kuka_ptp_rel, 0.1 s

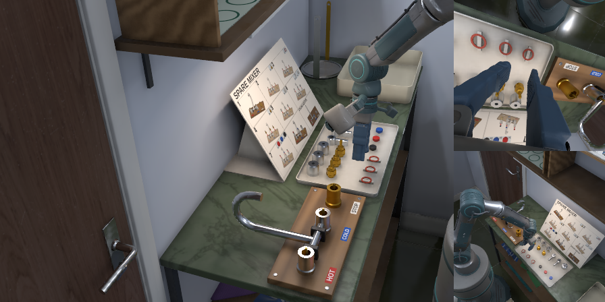R joints -4 18 121 13 46 -36, 447 68 90, -9 15 -98, -50 85 18, 35. Torso joints 142. Base. Camera -363 1015 924, 70 -45 -55, -58 -81 -8

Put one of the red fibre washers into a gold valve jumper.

PTP_REL {A1 3.16, A2 1.78, A3 -1.68, A4 0.83, A5 1.25, A6 -3.54}
